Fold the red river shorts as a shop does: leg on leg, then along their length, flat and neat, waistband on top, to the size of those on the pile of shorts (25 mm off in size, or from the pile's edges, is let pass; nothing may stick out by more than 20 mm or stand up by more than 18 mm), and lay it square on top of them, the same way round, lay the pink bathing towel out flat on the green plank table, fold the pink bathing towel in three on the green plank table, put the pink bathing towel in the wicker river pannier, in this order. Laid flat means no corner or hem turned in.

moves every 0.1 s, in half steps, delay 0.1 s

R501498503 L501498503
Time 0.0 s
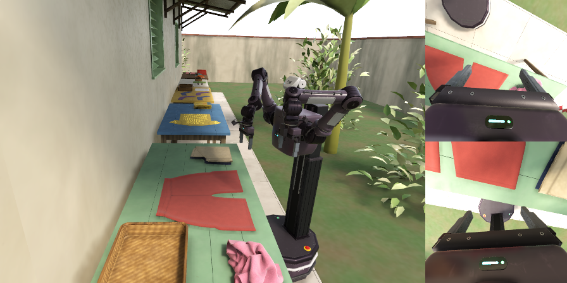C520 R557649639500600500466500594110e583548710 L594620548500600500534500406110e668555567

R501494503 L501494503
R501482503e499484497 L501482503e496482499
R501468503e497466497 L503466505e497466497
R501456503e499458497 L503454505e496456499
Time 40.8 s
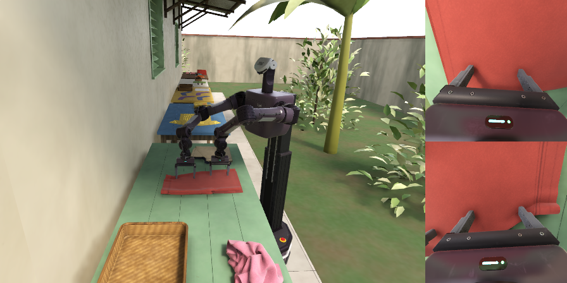C520 R463702625501599483400500494100e487615705 L518702639500600500400500494100e548586589

R490498497 L506500527
R489498496 L508500528
R488498498498500499500 L508500528
R486498498 L508500526
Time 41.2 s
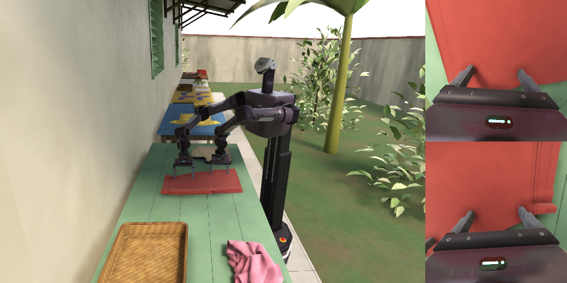C520 R460702625501599483400500494100e487614703 L518702645499600500400499495100e546587593

R484498497 L512498523
R484498497 L514498521
R482498496 L518500521e496502513
R480498496e503490472 L525500519
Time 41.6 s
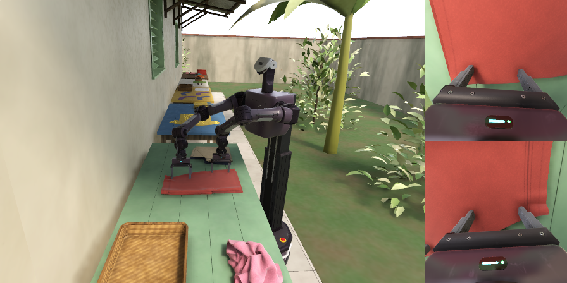C520 R456702624501598482400500494100e488614700 L520702651499600500400499495100e545588596

R480500498 L529500516e499512502
R478498497 L529498514e502526492
R475498498 L533500509e502522488
R473496500 L535500507
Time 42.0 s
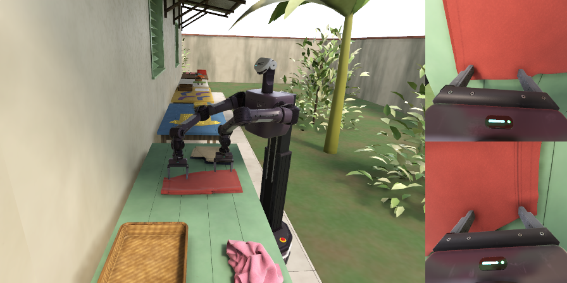C520 R451702623501598482400500494100e488612696 L526702655499600500400499495100e545591597

R477498501 L531498508
R485498499502500501495 L523498506500500500494
R494496500 L514498502
R502492501499500502490 L506496500500500500490
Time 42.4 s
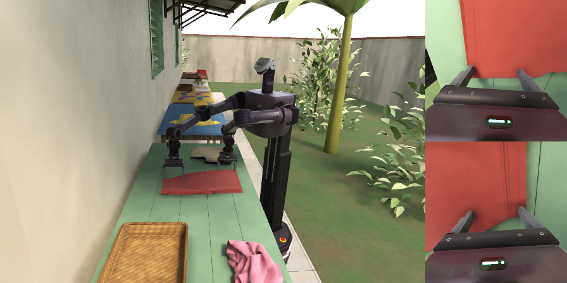C520 R445702623502598483400501494100e490611689 L532702656499600500400499495100e545592596

R505490504500500500491 L501492498
R506488506502500501487 L501488498498500499490
R510484503 L503484499500500500497
R513482504502500501493 L503482499500500500494
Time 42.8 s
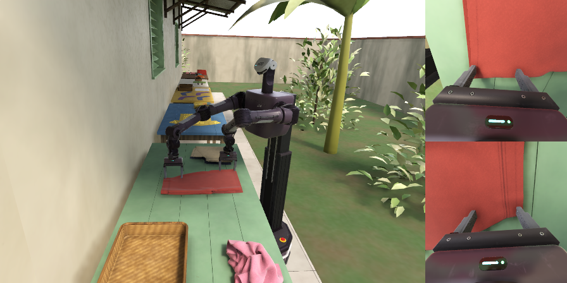C520 R445700623501599483400500494090e490610690 L532701656500600499400500495090e545591596

R515478505 L499480496
R517474506502500501493 L499478496500502500495
R520472509 L499474496
R523470507500500500496 L500472494500500500496
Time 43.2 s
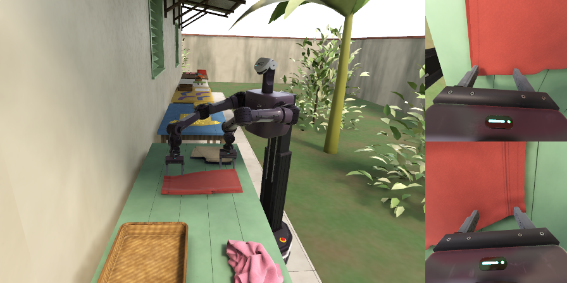C520 R447696624501599484400500494079e488609694 L531697655500600499400500495079e546589595

R527466507 L496470492
R533464509503500499496 L496468492500500500497
R535466507 L497468491
R536468505e493482515 L494470492
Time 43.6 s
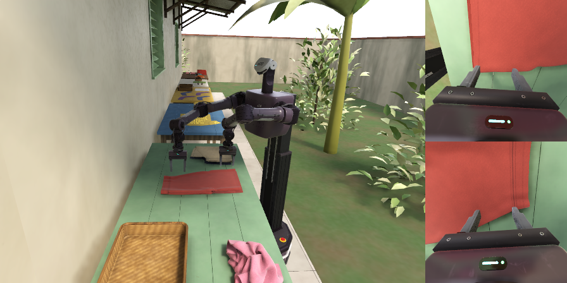C520 R453689626501599485400500494071e485607701 L531690654500600499400500495072e547585592

R530476506e494480511 L496478492
R522482505e496486505 L497484495
hold
R504496501502500501500 L503498499
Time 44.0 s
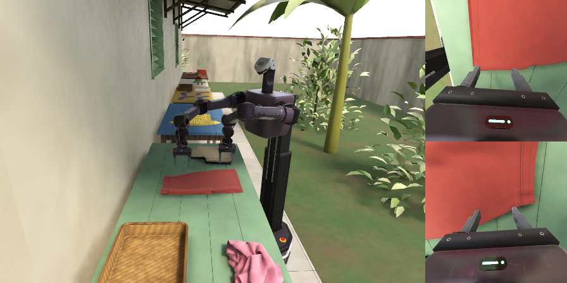C520 R459684627501599485400500494071e484603705 L529685653500600499400500495072e548582591

hold
hold
R504498499
hold
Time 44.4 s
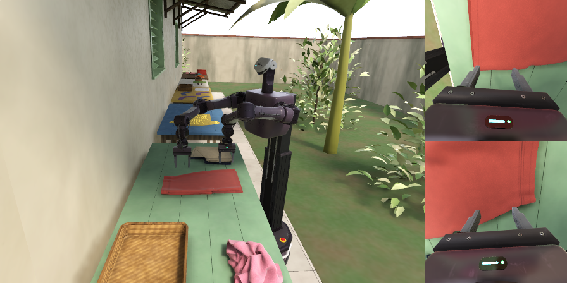C520 R459683627501599486400500494071e484603705 L529685652500600499400500495072e548582591

R505498497 L504498499
R505500497
hold
L503500499
hold
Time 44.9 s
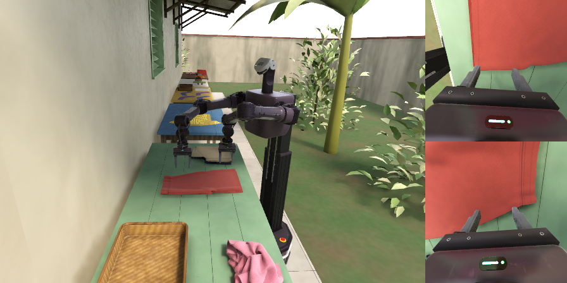C520 R459684627501599486400500494071e484603704 L529685652500600499400500495072e548582590

hold
R503498505500500500497 L504498489500500500497
R503498511500500500496e499490504 L504498474e512490477
R504498520502500501500e497482510 L504500455e520488464
R505498529504500501500e495480515 L502498442500500500496e526492454
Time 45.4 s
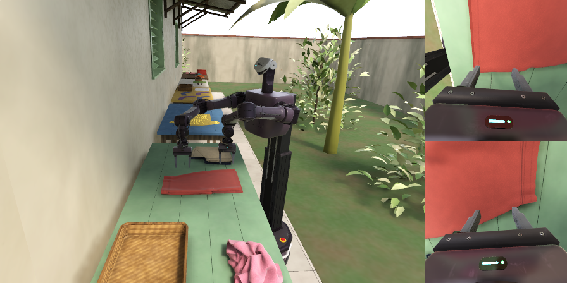C520 R459684628501599486400500494067e484602705 L529685650500600499400500495069e549581588

R508498532504500499500e497480516 L499498432e531492449
R510500533504500499496e495478515 L496498429e533488452
R513500530e497480516 L495500431500498500500e533492456
R514500528504500501500e498482512 L493498432500498500496e535490457
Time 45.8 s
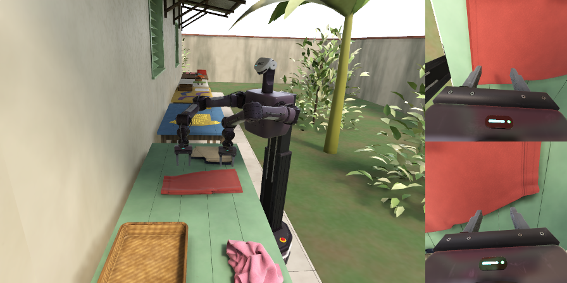C520 R460684635501599489400500494063e483597710 L529685635500600500400500495065e556578578

R515500524e498482508 L489498436
R517500520504500499497e501488504 L488500439
R520502515504500499500e500498500 L488500441
R524504510504500499500e499502496 L485498443
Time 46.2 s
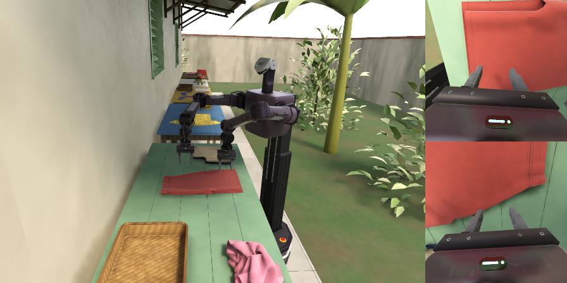C520 R463684640500600492400500494060e482593714 L526685621500600500400500494061e563576570

R533504509504500501500e499504497 L480500445
R544502508504500501500e499496497 L473504447
R554504507504500499500e502488494 L466506449
R563508508504500499500e499492491 L461508452
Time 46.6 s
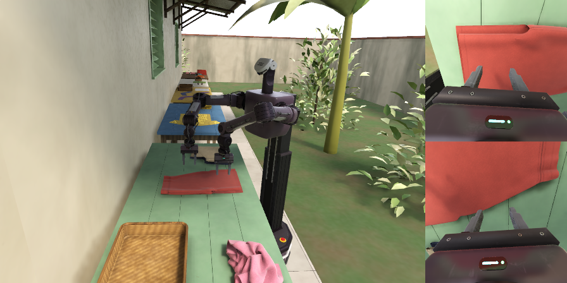C520 R470685642500600495400500494060e482593715 L521685608500600500400500494061e567576566

R573510507504500499500 L456510454
R582510508504500501500 L451510457
R582510508504500501500 L452512461
R575510508 L454510466
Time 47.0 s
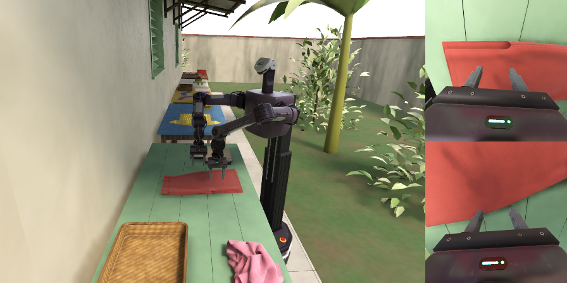C520 R485687644500600498400500494060e482593714 L511688598501600500400501494061e566578567

R559508505503500499500 L464508474
R539504502 L476502484
R523500501 L490500492
hold
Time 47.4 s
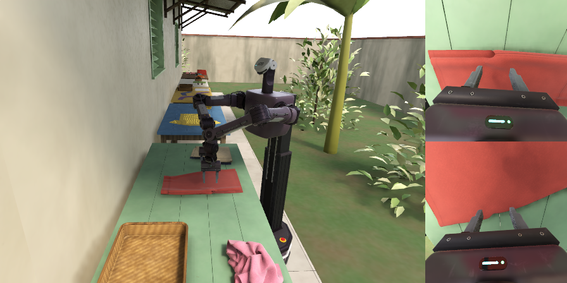C520 R498689645500600500400500495060e482595712 L502690591500600500400500494061e562580570

hold
hold
L502498501502500501500
hold
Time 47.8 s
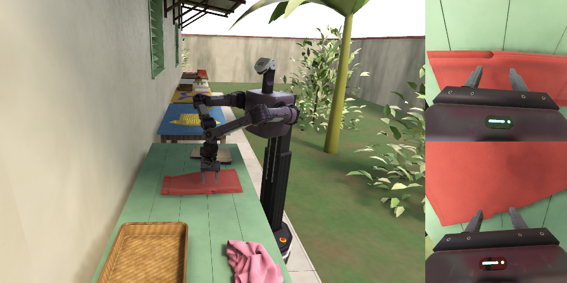C520 R499689645500600500400500495060e482595712 L502690591500600500400500494061e562580570

R499500502
hold
hold
hold
R502502501 L502504501
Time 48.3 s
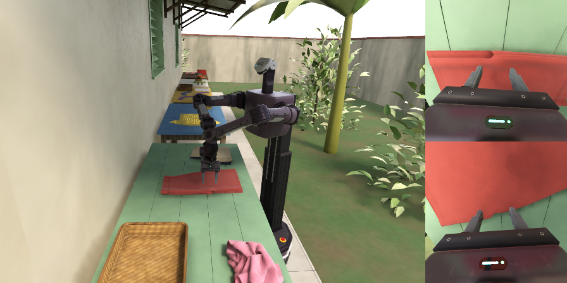C520 R499690645500600500400500495060e482595712 L502690591500600501400500494061e562580569

R502508501 L502510501
R501516503 L502516501
R501522503 L501520503
R501524503e501506490 L501524503
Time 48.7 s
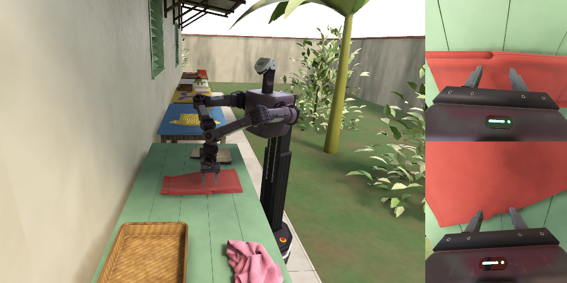C520 R499692645500600500400500495060e482597712 L502692591500600501400500494061e562582570

R501526503 L501526503
R502526501 L503526503e496532501
R503528503 L503526503
R501524503 L503526499
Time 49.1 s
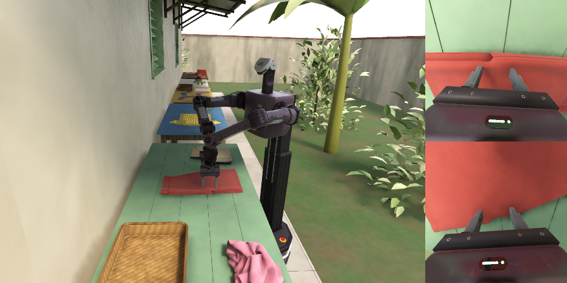C520 R499698645500600500400500495060e483599711 L502698592500600501400500495061e561587570

R502522501 L502522501
R502516501 L501516503500500500497
R501510503 L503510503
L504504501
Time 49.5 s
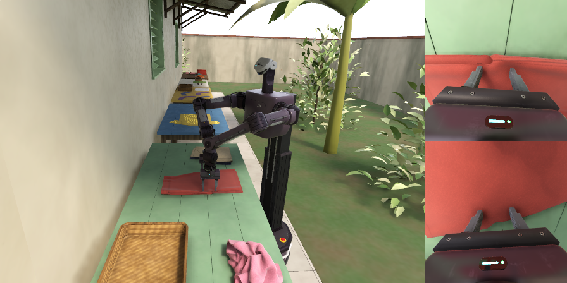C520 R498703645500600500400500494060e483601710 L502703592500600501400500494061e560591571

L502504501500500500496
R502502501
L504502501500500500503
hold
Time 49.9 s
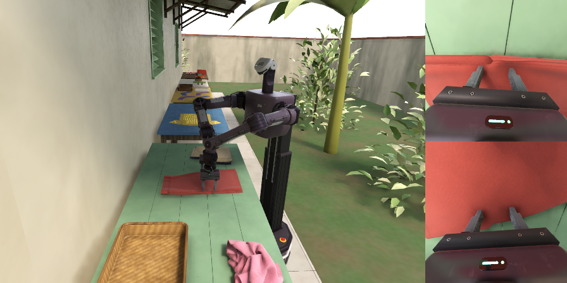C520 R499703646500600499400500495060e483602710 L502703592500600500400500494057e560591571

hold
R501500503500500500492 L504502501500500500492
hold
L502502501
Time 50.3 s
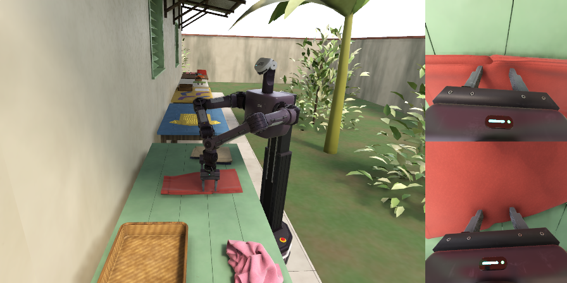C520 R498703646500600499400500494060e483602710 L502703592500600500400500494060e560591571

hold
hold
hold
R504500501502500501494 L504502501500500500494
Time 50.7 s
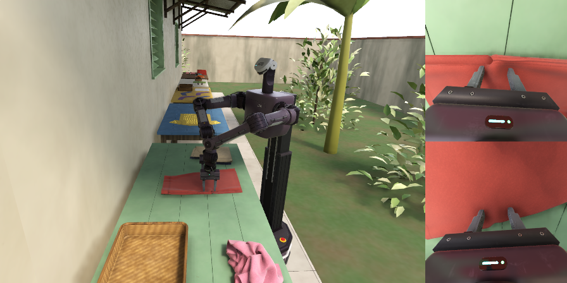C520 R498703646500600499400500494053e483602710 L502703592500600500400500494053e560591571

hold
R502500501
R502500501500500500494 L504502499501500498494
hold
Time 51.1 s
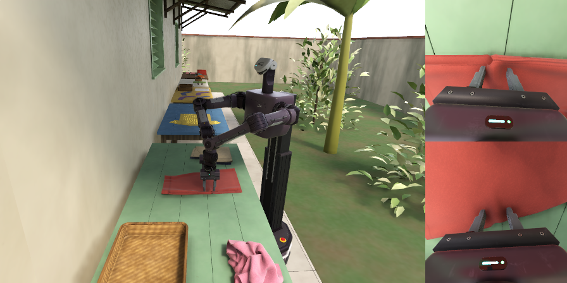C520 R499703646500600500400500494047e483602710 L502703592499600500400499494047e560591571

hold
R502500501500500500493 L504502501498500499493
hold
L504502499500500500500
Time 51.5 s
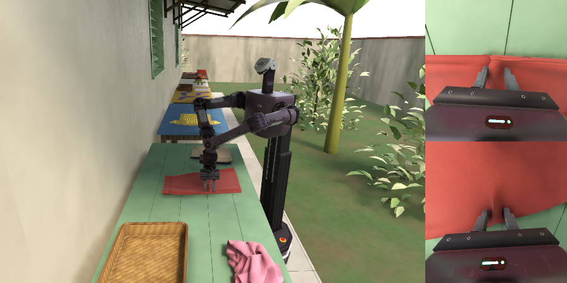C520 R499703646500600500400500494035e483602710 L502703592500600500400500494036e560591571

hold
hold
R502500501500500500494 L504502501500500500493
hold
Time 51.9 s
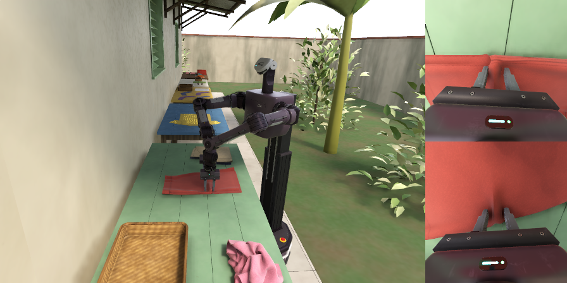C520 R499703646500600500400500494035e483602710 L502703592500600500400500494035e560591571

hold
R502500501500500500493 L504502499501500498493
hold
hold
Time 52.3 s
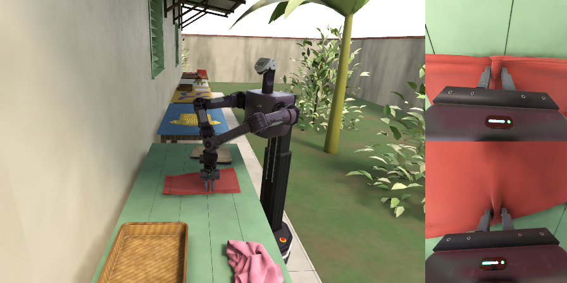C520 R499703646500600500400500494023e483602710 L502703592500600500400500494023e560591571

hold
R502500501500500500494 L504502499500500500493
hold
hold
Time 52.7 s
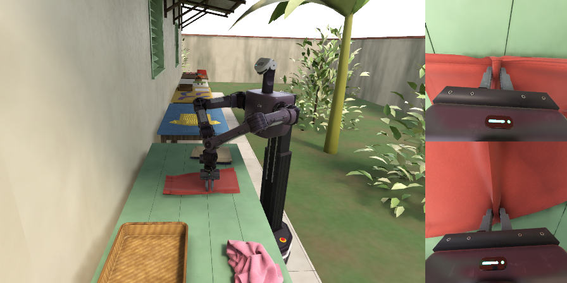C520 R499703646500600500400500494017e483602710 L502703592500600501400500494018e560591571

R502502501500500500494 L504502499498500499493
hold
R502500501 L502502501500500500500
R502500501500500500495 L503502499500500500493
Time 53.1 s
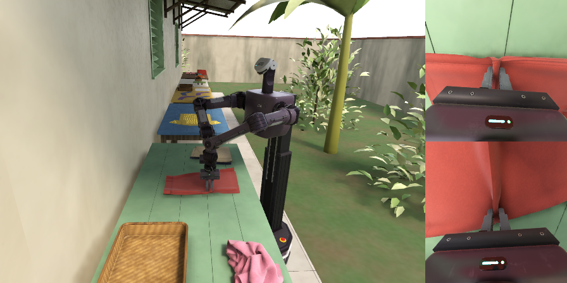C520 R499703646500600500400500494012e483602710 L502703592500600500400500494014e560591571

hold
R502500501500500500494 L504504499
R502500501500500500494
R502500501500500500495
hold
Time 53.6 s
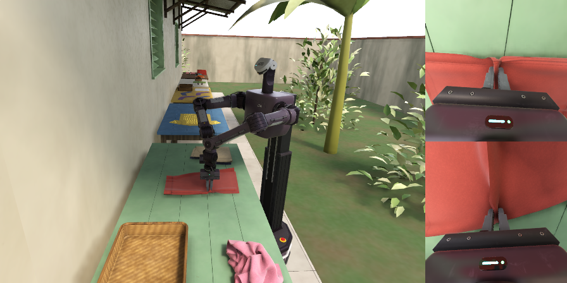C520 R499703646500600500400500494010e483602710 L502703592500600500400500494009e560591571

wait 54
R502496501 L504498499
R502490501 L504492499
R502484501 L504486499
R502476501 L504478499
R502472501 L503472499
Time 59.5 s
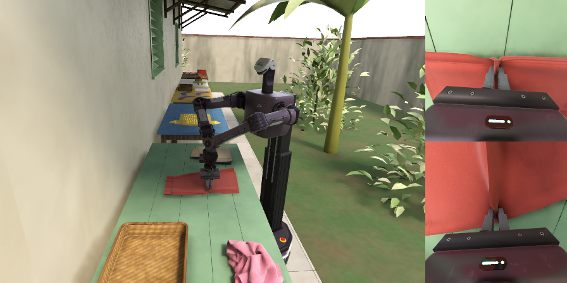C520 R499702646501600500400501494010e483601711 L502702592500600500400500494008e560590571

R503470499 L503468499
R502470501 L502468501
R500470500 L502470501
R502470501 L502470501
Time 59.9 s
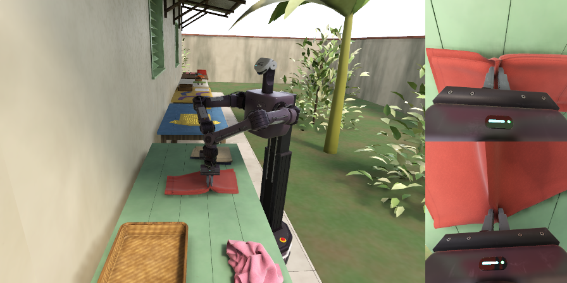C520 R499695646501600500400500494010e483598712 L502695592500600500400500494008e562586569

R504470501e499480496 L502468501
R502470501e499470491 L504470499
R502470501e501464492 L503470499e499494502
R502470501 L502470501e501482503
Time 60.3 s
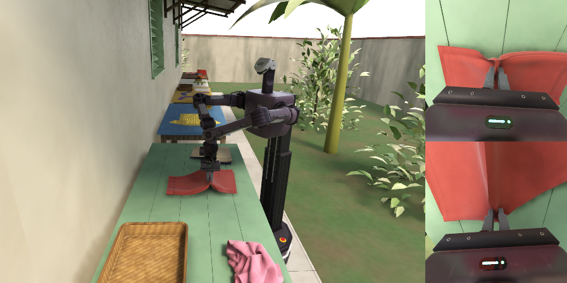C520 R498689646500600500400500494010e482593712 L502689592500600500400500494008e563582568

R502470501 L502470501e501478504
R501472503e501480498 L502470501e501484503
R501474503502500501500e502476494 L504474501e502488501
R502480501e502476494 L502480501
